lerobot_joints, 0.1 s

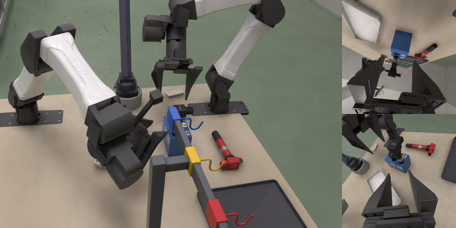R joints 31 42 69 87 35 76, 315 44 140, -58 61 -54, 77 62 -12, 46. L joints 91 -25 130 71 134 89, 142 120 114, 69 -8 -72, 4 100 -7, 75. Camera 980 -92 685, -78 20 -59, 19 98 7
{"right_j1.pos": 30.9, "right_j2.pos": 42.5, "right_j3.pos": 69.1, "right_j4.pos": 86.8, "right_j5.pos": 34.6, "right_j6.pos": 76.2, "right_grip.pos": 61, "left_j1.pos": 91.4, "left_j2.pos": -25.2, "left_j3.pos": 129.7, "left_j4.pos": 70.6, "left_j5.pos": 133.7, "left_j6.pos": 88.7, "left_grip.pos": 100}

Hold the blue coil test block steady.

{"right_j1.pos": 30.9, "right_j2.pos": 42.5, "right_j3.pos": 69.1, "right_j4.pos": 86.8, "right_j5.pos": 34.6, "right_j6.pos": 76.2, "right_grip.pos": 61, "left_j1.pos": 92.2, "left_j2.pos": -23.4, "left_j3.pos": 130.7, "left_j4.pos": 68.3, "left_j5.pos": 135.2, "left_j6.pos": 85.8, "left_grip.pos": 100}
